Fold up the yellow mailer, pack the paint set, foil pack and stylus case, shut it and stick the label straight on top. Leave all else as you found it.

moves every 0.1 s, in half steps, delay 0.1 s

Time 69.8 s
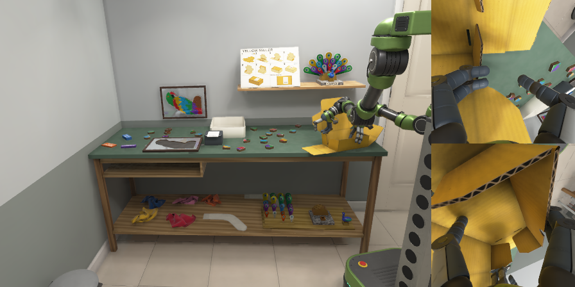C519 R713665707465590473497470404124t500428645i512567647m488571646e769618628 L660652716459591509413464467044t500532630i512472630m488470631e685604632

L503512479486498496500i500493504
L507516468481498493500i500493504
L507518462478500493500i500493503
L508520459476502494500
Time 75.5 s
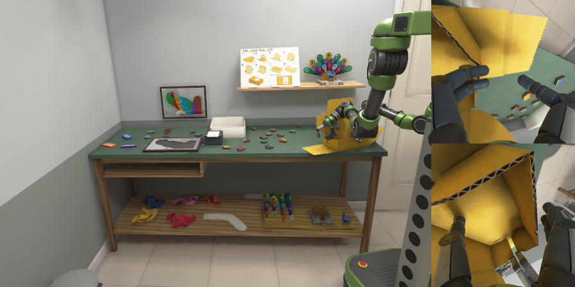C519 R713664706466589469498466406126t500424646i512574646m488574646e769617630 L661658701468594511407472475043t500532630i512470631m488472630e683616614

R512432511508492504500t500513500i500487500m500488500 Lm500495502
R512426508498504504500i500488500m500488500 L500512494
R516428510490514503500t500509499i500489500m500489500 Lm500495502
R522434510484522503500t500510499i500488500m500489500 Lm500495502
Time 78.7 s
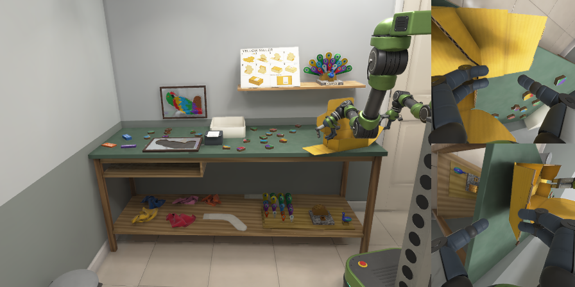C519 R764654733427567489439428468045t500469629i512530631m488531631e788610647 L661658701469594511407472475044t500532630i512470630m488470631e682616614

hold
R497512500
R497504500502500499500 Li500495503
Ri500499500 Lm500495503
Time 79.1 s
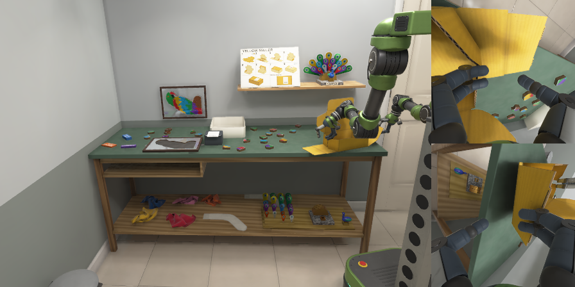C519 R764659733426567489439427468045t500469629i512531631m488531631e788610647 L661658701469594511407472475045t500532630i512470630m488469631e682616614

hold
hold
R478498490501500502500 Li500494502
R460496484498498504500i500498500 Lm500495502
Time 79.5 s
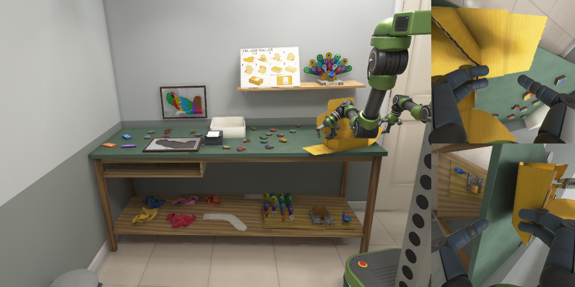C519 R764660733426567490439428468045t500469629i512531630m488531631e788610647 L661658701469594511407472475044t500532630i512471631m488470631e683616614

R443494480498498507500
R439492478498496507500
R439492478500496506500 Li500493502
R439492478500496506500
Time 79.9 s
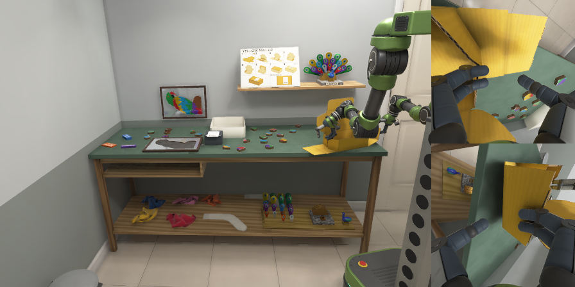C519 R757659730424564488442425468045t500469629i512531630m488531631e786611645 L661658701469594511407472475044t500532630i512471631m488470631e683616614

R439492478498498507500
R439492478498498507500t500499500i500499500m500501500
R442490481498498507500
R443490480i500501500
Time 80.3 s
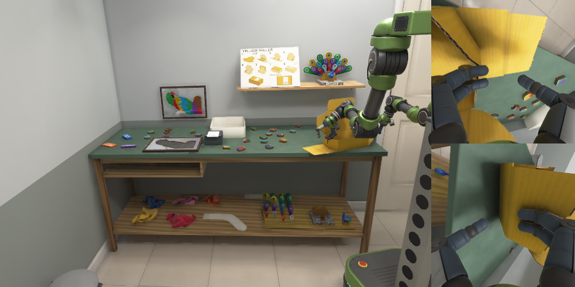C519 R745657726422560486446422468045t500468629i512530630m488531631e783613642 L661658701469594511407472475044t500532630i512470631m488470631e682616614

R443490480498498504500
R442490481498500504500t500499500i500502501
R442490481i500502501 Lm500495503
R442492481500500500500i500503501
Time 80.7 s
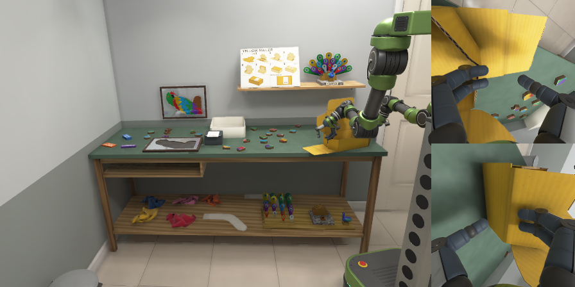C519 R737656723420558485448421468046t500468629i512530630m488531631e780614640 L661658701469594511407472475044t500532630i512470631m488470630e682616614

R445494481504502489500i500503501 Li500494502
R452500483506504476500i500503501
R464504489507506465500
R475510495506506458500i500503501
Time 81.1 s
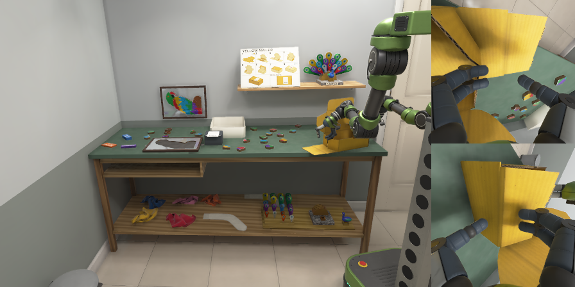C519 R727655720425565487442426468047t500467629i512532630m488531631e775615637 L661658701468594511407472475044t500532630i512470631m488470631e683616614

R483516499507506455500
R490522501505506456500
R494536500500504466500i500500501
R497548500493502477500i500499501
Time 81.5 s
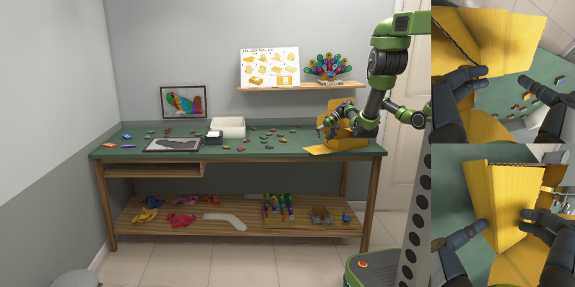C519 R725657720441580491426441468048t500467629i512534630m488531631e771614638 L661658701469594511407472475044t500532630i512470631m488470631e683616614

R501558502491500487500t500504499i500495500m500497500
R503558503i500495499m500497499
R504544502
R504526502t500502500i500497500m500497500 Li500495502
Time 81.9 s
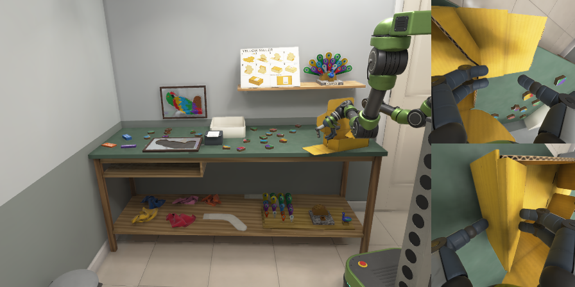C519 R725666720449585489420448470044t500470629i512531630m488530630e769612640 L661658701469594511407472475044t500532630i512470631m488470631e683616614

R507512502t500502500i500497500m500497500
R507506502t500503500i500496500m500496500
R507506502t500504499i500496499
R507504502t500505498i500495499m500496499
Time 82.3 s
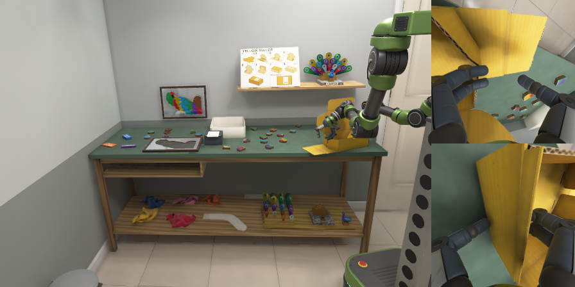C519 R726669721450586488420449470039t500472628i512529630m488528630e769612641 L661658701469594511407472475044t500532630i512470630m488470631e683616614

R507504502t500505498i500495499m500495499 L500510497m500495502
Rt500504499i500495499m500495499 L500508497i500495503
R503502500t500504499i500495499m500495499
Rt500504499i500494499m500495499
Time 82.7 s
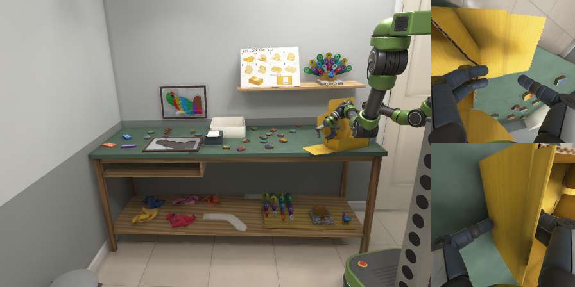C519 R727670721450586489420449470030t500478627i512525629m488524629e769612641 L661658701469594511407472475045t500532630i512470630m488469631e683616614

R499498498t500505499i500494499m500494499 L500500500500500500500
R499498498t500505499i500494499m500494499 Lm500497501
Rt500506498i500494499m500494499
Rt500508497i500494498m500494498 L500502497i500497501m500499500
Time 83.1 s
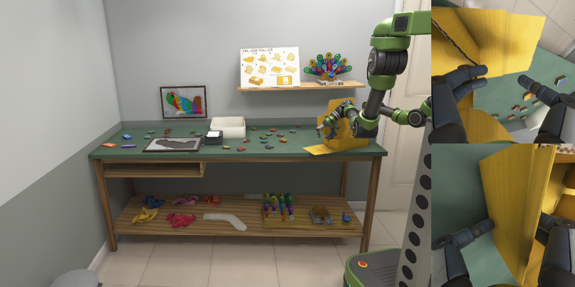C519 R727670721450586489419449470026t500479627i512522629m488521629e769612641 L661657701469595511407473476047t500532630i512468632m488467632e682616614

Rt500508497i500493498m500494498
Rt500509497m500493498 Li500498500m500500499
R500498497t500509497i500493498m500493498 L498504494500500503500i500499500m500501500
R502498496t500509496i500493498m500493498 L498506491500500506500m500501500
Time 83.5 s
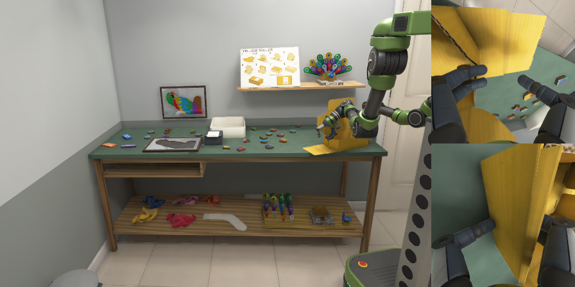C519 R727670721450586489419449470021t500481627i512519629m488519629e769612641 L662657701469594511407473476047t500532630i512468632m488468631e683616614

R505500496t500509496i500492498m500492497 L498504491498498507500i500499500m500501500
R506502498t500509496i500492498m500492497 L499502493i500500499
R506504500t500509496i500492497m500492497 L499500496
R507504502t500509496i500493498m500492498 L499500496498500501500
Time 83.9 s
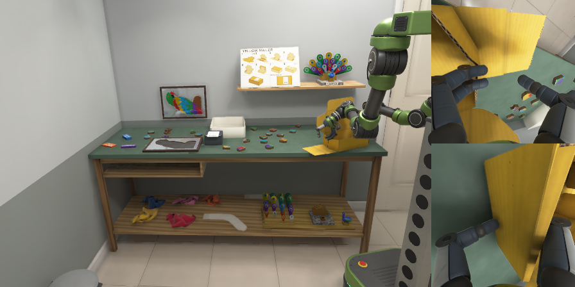C519 R727670721450586489419449470011t500486625i512514628m488514628e770613640 L661657700467594510408470475045t500532630i512469631m488470631e683616614

R506502500t500509496i500493498m500492498
Rt500509496i500492498m500492497
R502500499t500510496i500491497m500491496 Li500500501
Rt500509496
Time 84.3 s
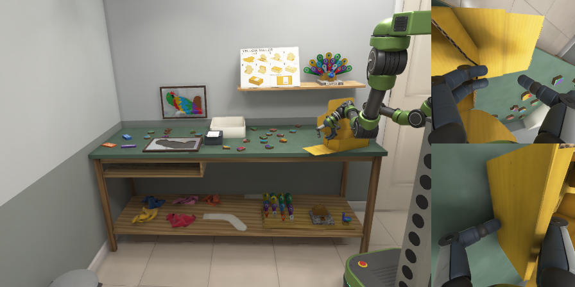C519 R728671721450586489419449470007t500489625i512513629m488513629e770613640 L661657700467594510408470475045t500532630i512469630m488470631e683616614

Rt500510495i500491495m500490495 Li500501500
R500500497498500501500i500490495m500489495 L500500500
Rt500510494m500489494
hold
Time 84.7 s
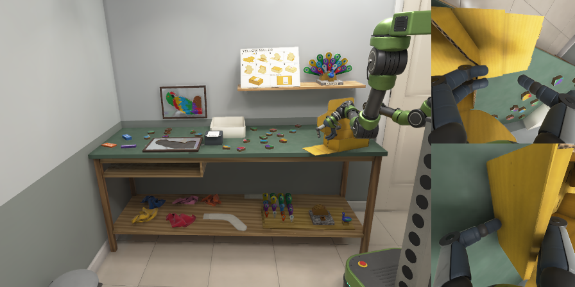C519 R728671721450586488419449470006t500489626i512513630m488512630e770612640 L661657700466594510408470475045t500532630i512470630m488470631e683616614

Lm500501500
hold
Li500500501
Rt500512493i500489493m500488493
Rt500514492i500487493m500486492
Rt500515490i500486491m500485491
L499498496m500499500
Rt500511494i500488494m500488493
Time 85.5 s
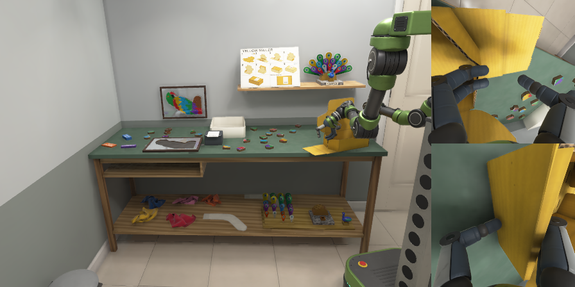C519 R728671721450586488419449470006t500489626i512513630m488512630e770612641 L661657700466594510408470475044t500532630i512470631m488471631e683616614

Rt500510495i500490494m500489494
Rt500511494i500488494m500488493
Rt500513492i500487492m500486492 Li500499500
Rt500515490i500485491m500485490
hold
R500504500
R500510500t500515491 Li500500499
R499518498
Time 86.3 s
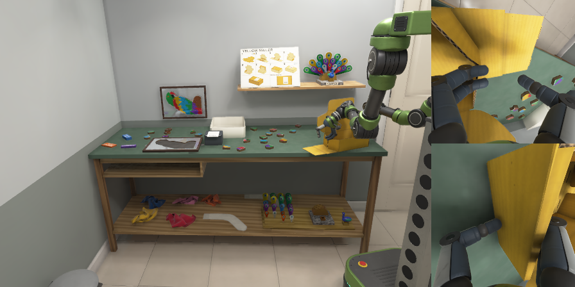C519 R728671721450586488419449470006t500490626i512512630m488512630e770612641 L661657700466594510408470475044t500532630i512470631m488470631e683616614

R500524497
R500528497
R500532497t500514491i500485492m500485492
R497536497
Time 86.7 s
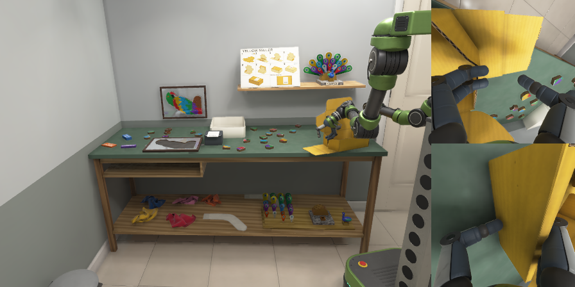C519 R729672722450586489419449470005t500491623i512514629m488514629e770612641 L661657699466594510408470475044t500532630i512470630m488470630e683616614

R497536497
R497538497t500511495 Li500500501
R497538497
R499538496
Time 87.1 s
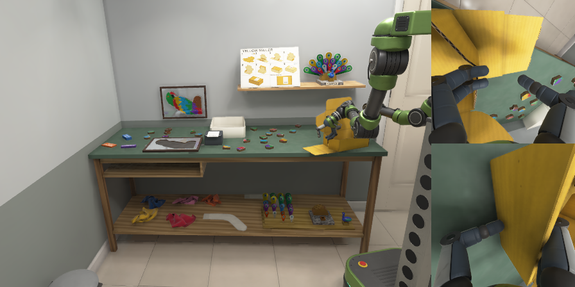C519 R729673722451586489419450470004t500493621i512514629m488514629e769612642 L661657699466594510408470475044t500532630i512471630m488470631e683616614

Li500499501
hold
Li500498501
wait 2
L501506507i500498501
L502508509
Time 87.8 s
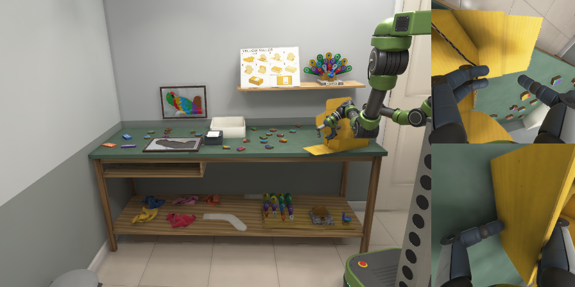C519 R729673722451586489419450470004t500493621i512514629m488514629e769612642 L661657699467594510408470475044t500532630i512471630m488470631e683616614

L509508511i500497501
L515506511
L518506511
R498536494t500508498i500487495m500487495 L519506510
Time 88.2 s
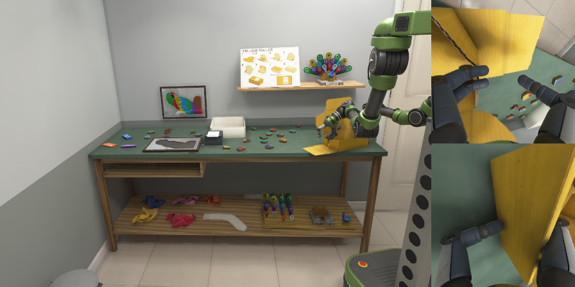C519 R729673722451587490419450470004t500493621i512514629m488514629e769612642 L662657700467594510408470475044t500532630i512471631m488471630e683615615

R498528494t500503499i500495498m500495498 L521506509
R499516493t500499500i500500501m500500501 L521506509
R499506493t500498500i500501500m500501500 L514502507
R499496493t500496501i500502500m500502500 L508498504m500497503
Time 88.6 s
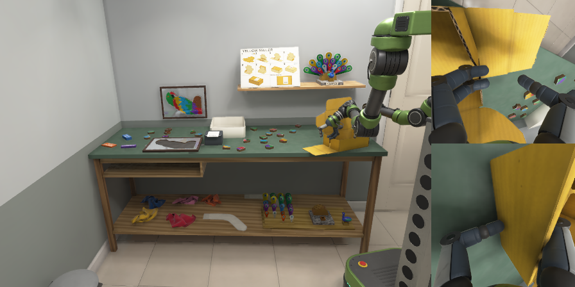C519 R729673722451586489419450470005t500493621i512516629m488515630e769612642 L666657702467594510408470475043t500532630i512470631m488472629e684615616

R500486494t500496501i500503500m500504500 L503488500m500496503
R500478494t500484505i500513500m500513500 L500478497m500496503
Rt500480506i500518501m500516500 L500472497i500499500
R499484496t500482506i500512501m500512500 L499470496502500499500i500501499m500500499
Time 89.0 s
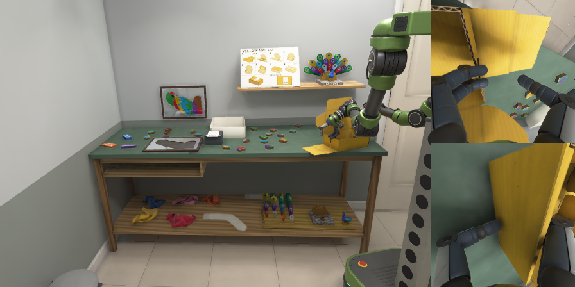C519 R729671721450586488419449471017t500486623i512520630m488520630e770613641 L666656703467594510408470475046t500532630i512468631m488469632e685615617

R489478493t500489504 L485478489500500484500i500502499
R482464491 L469486482500500469500m500501499
R479452491503498500500 L450496472501500457500
R488446492504498502500 L439504465504500452500
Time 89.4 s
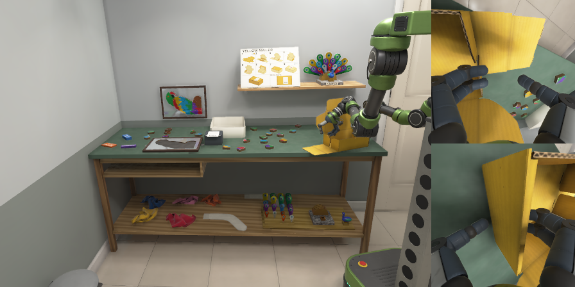C519 R727666721449585488420448470047t500468629i512532631m488532630e769613640 L664651701477597510405480475045t500532630i512470630m488469631e681616614

R499444496507498502500t500499500 L431514459504500452500
R506440498508500501500t500495505i500504505m500504505 L428520459507498452500
R500422494512502492500t500487516i500512516m500512516 L429528460507498452500
R488404492514502483500t500487514i500513513m500513514 L434534462508498454500
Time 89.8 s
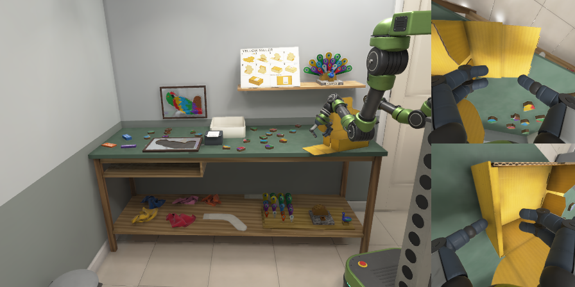C519 R726658720449586491420449468050t500466630i512533632m488533631e770613639 L654653695503599512403505475045t500532630i512470630m488469631e675618609

R476414487516496476500t500491509i500508508 L442540468510498453500
R471438488516488473500t500493503i500506503m500507503 L450544472511498454500
R471470488513478476500t500495502 L461546478511498454500
R472488492512470477500i500503501 L471544485511500454500
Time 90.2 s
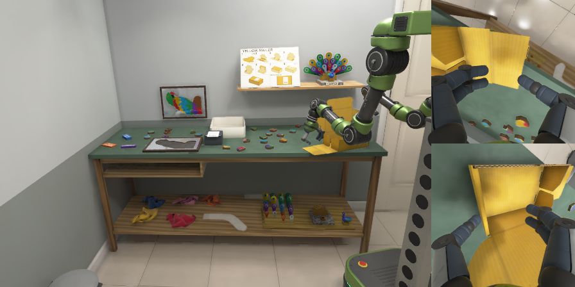C519 R723643719462592499415464460080t500451645i512548646m488548646e764612638 L643661689534592518411537475045t500532630i512470630m488469631e666620603

R475500492510466478500 L481542490512500456500
R475506492510464478500 L488538495513500460500
R475508492507462478500 L495532497509500474500
R478508493509462479500 L499522496
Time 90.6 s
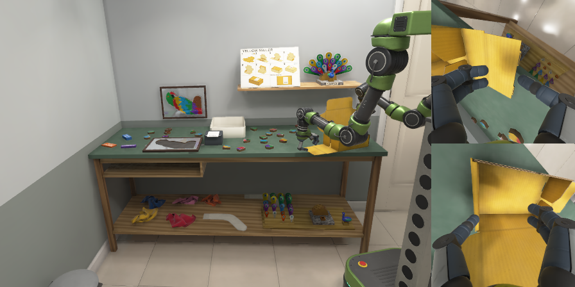C519 R719643718473596498420477444084t500449646i512550646m488550646e761612637 L640667688554581523422559478045t500532630i512470630m488469631e663620602

R479510494509464479500 L502512499503500497500
R484516493509464479500
R484524493507462481500
R484536493507460484500
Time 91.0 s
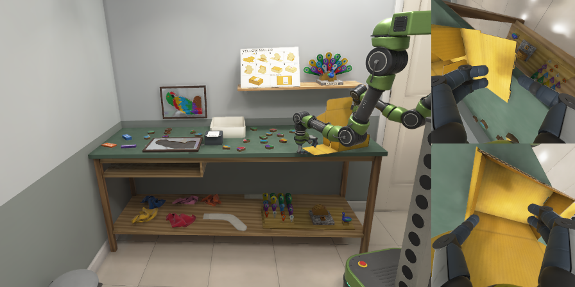C519 R715645717488599499435491425084t500449646i512550646m488550646e757612635 L640670688559577525426564480045t500532630i512470630m488469631e662620601

R486554493506462485500
R490572495505464488500
R496594495504474492500
R500604497
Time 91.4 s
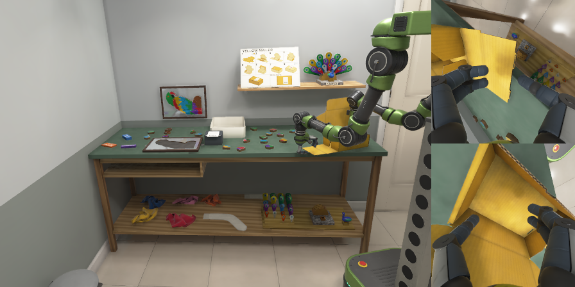C519 R712654716497600500451498413084t500449646i512550646m488550646e757613633 L640671688559577525425564480045t500532630i512470630m488469631e662620601

R500586497
R502556499
R502534499
R503524497
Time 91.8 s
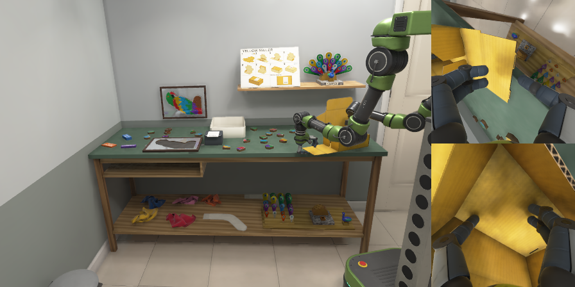C519 R712669716498600500456500410084t500449646i512550646m488550646e758614631 L640671688559577525425563480045t500532630i512470630m488469631e662620601

R503524497
R503528497
R503530497i500500501 L502500499
Rm500499501
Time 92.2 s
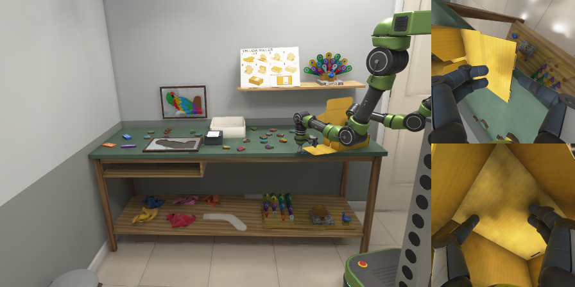C519 R712671716498600501456500410084t500449646i512550645m488551646e758614631 L640670687559577526425563480045t500532630i512470630m488469631e662620601

hold
Ri500499502
Rt500499500
Rm500498501
Ri500499502
L500500503
